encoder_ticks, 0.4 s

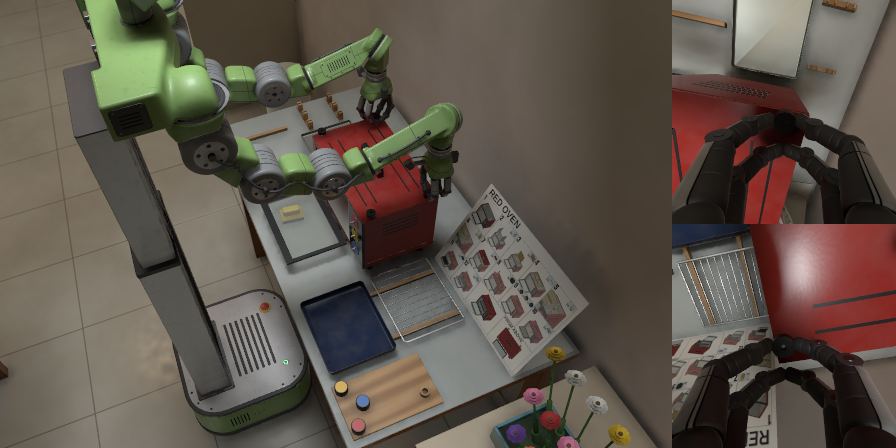R joints 1 33 22 53 126 140 43, 635 -207 258, -1 0 -100, 14 99 0, 19, tips 18 -18 146, 18 17 146, -18 7 142, -18 -4 142. L joints -6 24 39 43 129 136 -35, 619 139 259, 0 0 -100, 99 17 0, 19, tips 19 18 147, 18 -17 146, -18 -6 142, -18 6 142. Torso joints 836. Base. Camera 29 -1133 1442, 21 60 -77, 93 -37 -5
2061,2428,2301,2651,3486,3637,2542,19,18,-18,146,18,17,146,-18,7,142,-18,-4,142,1977,2324,2496,2540,3520,3592,1651,19,19,18,147,18,-17,146,-18,-6,142,-18,6,142,836,0,0,2048

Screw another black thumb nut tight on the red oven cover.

2078,2429,2243,2738,3446,3690,3082,4,18,-3,140,18,-6,136,-18,-4,137,-18,6,137,1978,2250,2624,2472,3535,3570,1073,4,19,8,143,18,-4,141,-18,-4,141,-18,4,142,836,0,0,2048
